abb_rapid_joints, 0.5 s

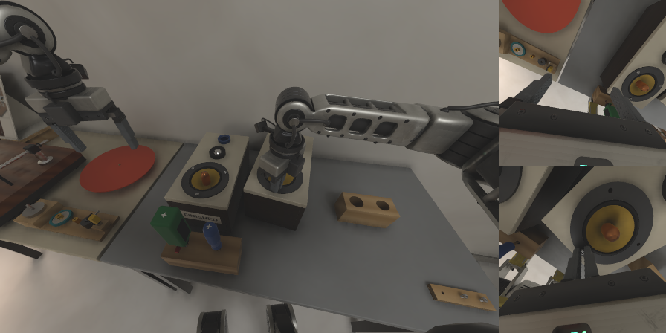R joints 82 36 -84 113 -94 93 34, 386 -101 910, 0 2 -100, 67 -74 -2, 8. L joints 109 56 -98 94 -79 96 -142, 460 300 1014, 0 0 -100, 0 -100 0, 110. Torso joints 378. Base. Head -5 45. Camera 121 -7 1254, 70 -6 -71, -9 -100 0
T_ROB_R: MoveAbsJ [82.4,36.0,-83.9,113.0,-94.5,92.6,34.4], vmax, fine, tool0;
T_ROB_R: g_MoveTo 7.7;
T_ROB_L: MoveAbsJ [108.6,56.5,-98.3,94.4,-79.3,96.4,-142.2], vmax, fine, tool0;
T_ROB_L: g_MoveTo 110.0;
Set_torso [378.4];
Set_base [0.0,0.0,0.0];
Set_head [-5.0,45.1];

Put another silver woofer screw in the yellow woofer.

T_ROB_R: MoveAbsJ [82.2,35.9,-83.9,112.6,-94.3,92.6,34.1], vmax, fine, tool0;
T_ROB_R: g_MoveTo 21.7;
Set_base [-0.1,0.0,0.0];
Set_head [-5.1,45.0];
